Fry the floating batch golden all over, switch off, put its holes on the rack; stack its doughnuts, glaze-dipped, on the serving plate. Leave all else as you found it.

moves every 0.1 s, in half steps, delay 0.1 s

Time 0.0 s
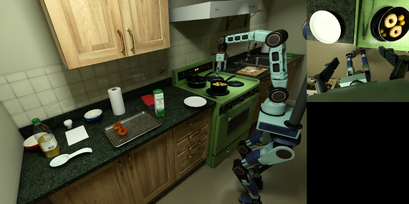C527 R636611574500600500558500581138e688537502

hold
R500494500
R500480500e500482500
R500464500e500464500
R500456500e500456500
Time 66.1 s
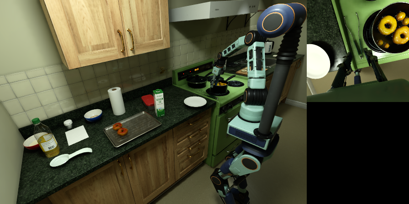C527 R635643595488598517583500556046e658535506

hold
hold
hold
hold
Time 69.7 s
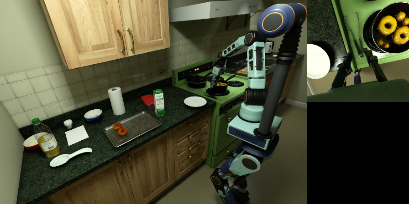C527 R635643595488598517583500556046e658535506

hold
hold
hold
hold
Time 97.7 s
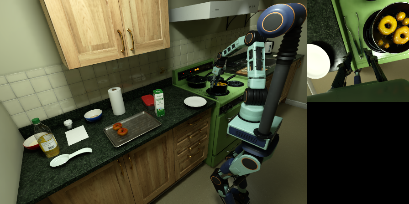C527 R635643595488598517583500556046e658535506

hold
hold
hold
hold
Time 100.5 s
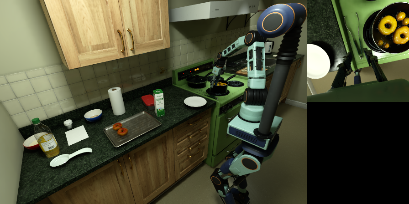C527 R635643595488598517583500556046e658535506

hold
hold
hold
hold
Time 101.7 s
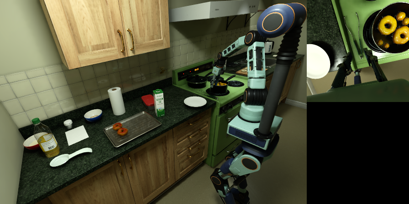C527 R635643595488598517583500556046e658535506

hold
hold
hold
hold
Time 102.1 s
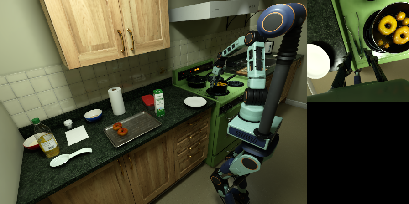C527 R635643595488598517583500556046e658535506

hold
hold
hold
hold
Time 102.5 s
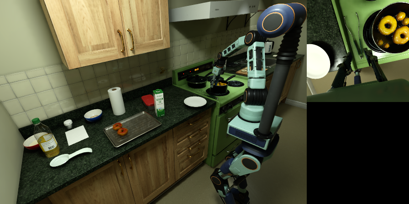C527 R635643595488598517583500556046e658535506

hold
hold
hold
hold
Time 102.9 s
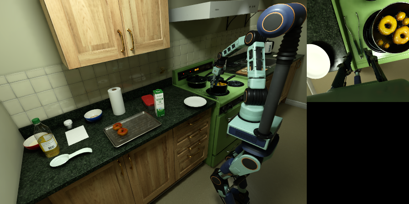C527 R635643595488598517583500556046e658535506

hold
hold
hold
hold
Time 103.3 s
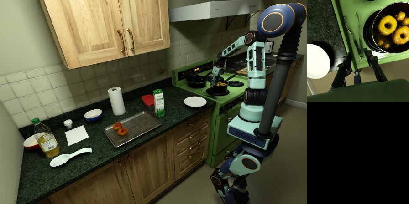C527 R635643595488598517583500556046e658535506

hold
hold
hold
hold
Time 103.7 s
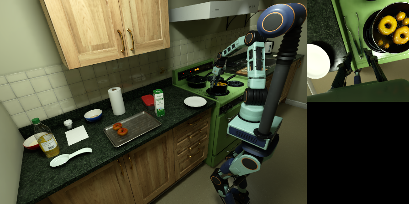C527 R635643595488598517583500556046e658535506

hold
hold
hold
hold
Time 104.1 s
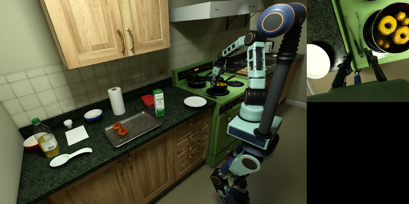C527 R635643595488598517583500556046e658535506

hold
hold
hold
hold
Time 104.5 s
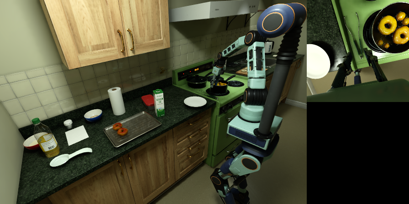C527 R635643595488598517583500556046e658535506

hold
hold
hold
hold
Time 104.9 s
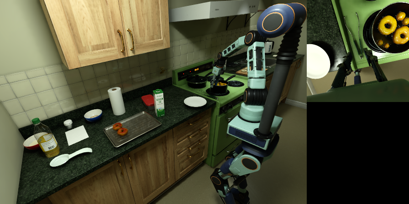C527 R635643595488598517583500556046e658535506

hold
hold
hold
hold
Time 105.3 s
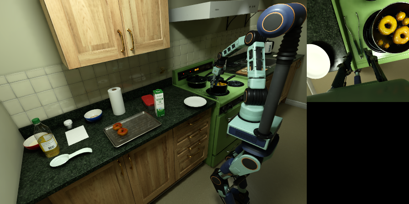C527 R635643595488598517583500556046e658535506

hold
hold
hold
hold
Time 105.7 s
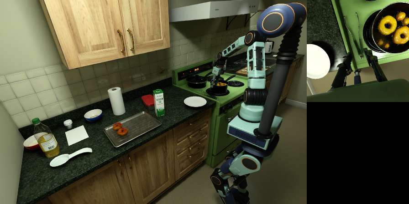C527 R635643595488598517583500556046e658535506

hold
hold
hold
hold
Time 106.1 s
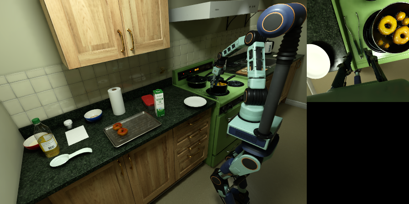C527 R635643595488598517583500556046e658535506

hold
hold
hold
hold
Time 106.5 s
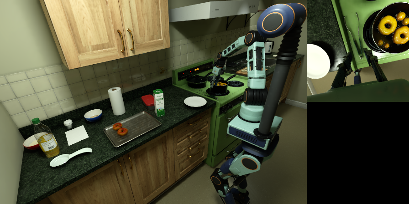C527 R635643595488598517583500556046e658535506

hold
hold
hold
hold
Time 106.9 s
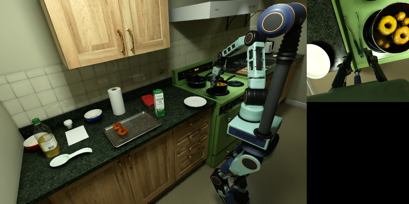C527 R635643595488598517583500556046e658535506

hold
hold
hold
hold
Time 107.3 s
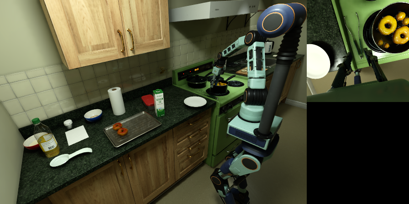C527 R635643595488598517583500556046e658535506

hold
hold
hold
hold
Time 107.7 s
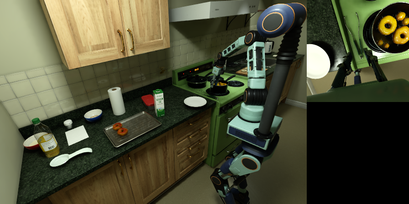C527 R635643595488598517583500556046e658535506

hold
hold
hold
hold
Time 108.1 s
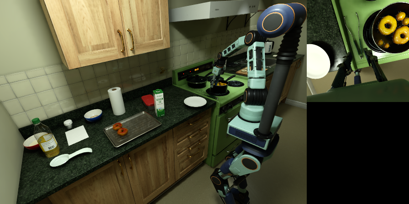C527 R635643595488598517583500556046e658535506

hold
hold
hold
hold
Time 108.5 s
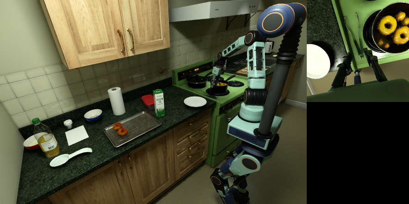C527 R635643595488598517583500556046e658535506

hold
hold
hold
hold
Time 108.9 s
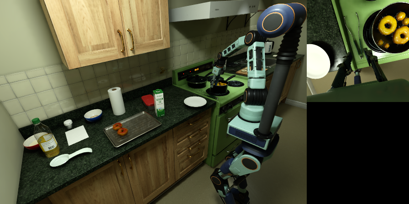C527 R635643595488598517583500556046e658535506

hold
hold
hold
hold
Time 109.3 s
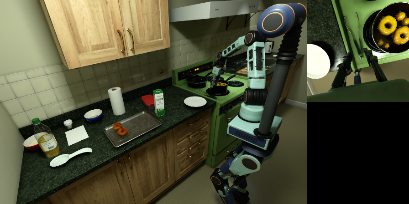C527 R635643595488598517583500556046e658535506

hold
hold
hold
hold
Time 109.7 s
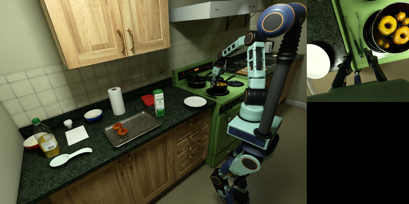C527 R635643595488598517583500556046e658535506

hold
hold
hold
hold
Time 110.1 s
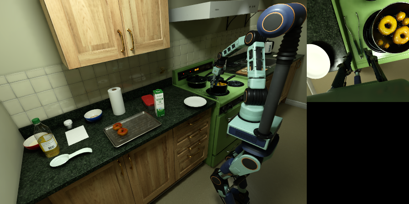C527 R635643595488598517583500556046e658535506

hold
hold
hold
hold
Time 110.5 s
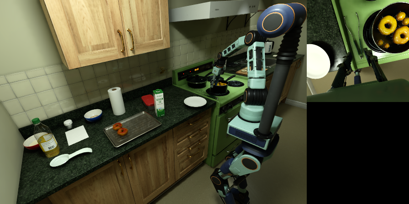C527 R635643595488598517583500556046e658535506

hold
hold
hold
hold
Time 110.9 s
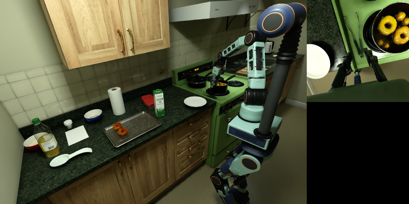C527 R635643595488598517583500556046e658535506

hold
hold
hold
hold
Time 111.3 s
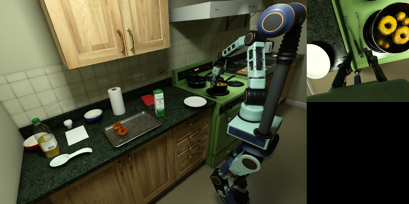C527 R635643595488598517583500556046e658535506

hold
hold
hold
hold
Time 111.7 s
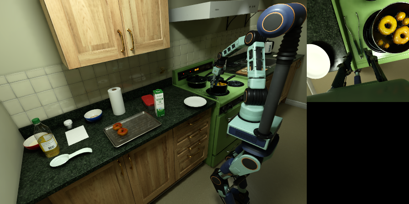C527 R635643595488598517583500556046e658535506

hold
hold
hold
hold
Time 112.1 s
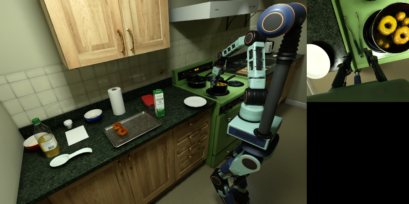C527 R635643595488598517583500556046e658535506

hold
hold
hold
hold
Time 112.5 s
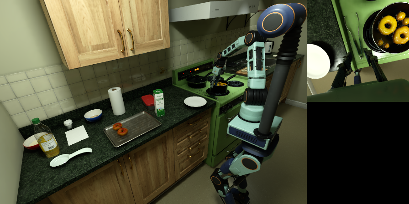C527 R635643595488598517583500556046e658535506

hold
hold
hold
hold
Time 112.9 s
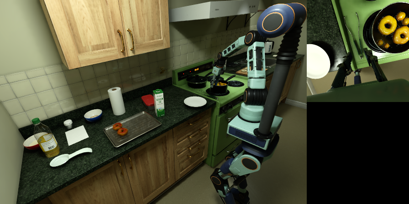C527 R635643595488598517583500556046e658535506

hold
hold
hold
hold
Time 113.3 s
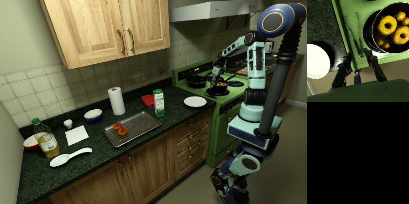C527 R635643595488598517583500556046e658535506

hold
hold
hold
hold
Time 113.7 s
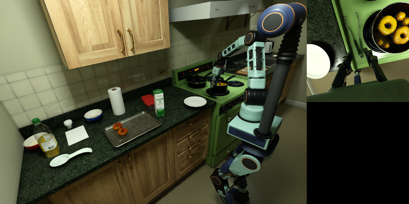C527 R635643595488598517583500556046e658535506

hold
hold
hold
hold
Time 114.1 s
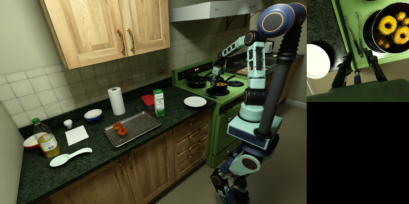C527 R635643595488598517583500556046e658535506

hold
hold
hold
hold
